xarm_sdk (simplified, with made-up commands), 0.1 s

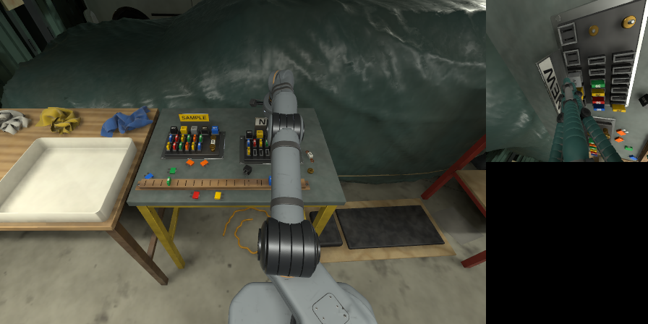R 816 44 83, 35 0 -94, -81 -50 -30, 2. Base. Head 0 49. Camera 16 169 757, 66 0 -75, 0 -100 0
arm.set_servo_cartesian([815.6, 43.9, 83.3, -162.0, -10.2, -61.7])
arm.set_gripper_position(12)
base.move(0.0, 0.0, 0.0)
head.move(0.1, 48.7)

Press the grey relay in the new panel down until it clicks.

arm.set_servo_cartesian([815.8, 43.4, 73.4, -162.2, -10.2, -61.7])
arm.set_gripper_position(5)
base.move(0.0, 0.2, 0.0)
